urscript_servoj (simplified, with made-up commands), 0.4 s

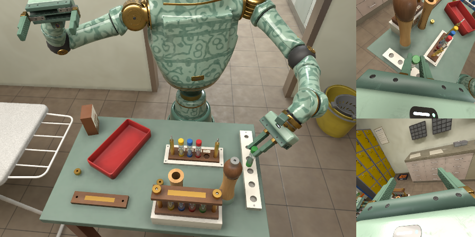R joints 17 74 44 129 -138 87 4, 414 -444 510, 99 -1 -13, -1 -100 -1, 110. L joints 72 24 -57 63 -109 82 -74, 616 78 155, 15 -70 -70, -98 -21 0, 19. Torso joints 402. Base. Camera 1015 -212 808, -66 9 -75, 16 99 -3
right: servoj([0.3047, 1.2879, 0.7612, 2.2459, -2.4066, 1.5244, 0.0629])
right: rq_move(0)
left: servoj([1.2613, 0.4211, -0.9964, 1.1080, -1.8959, 1.4390, -1.2863])
left: rq_move(210)
set_torso([0.402])
set_base([0.000, 0.000, 0.0000])

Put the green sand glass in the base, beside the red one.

right: servoj([0.3047, 1.2882, 0.7614, 2.2470, -2.4067, 1.5251, 0.0636])
left: servoj([1.4158, 0.2299, -1.0638, 0.9026, -1.8420, 1.5798, -1.4760])
left: rq_move(220)
set_base([0.000, 0.000, -0.0001])
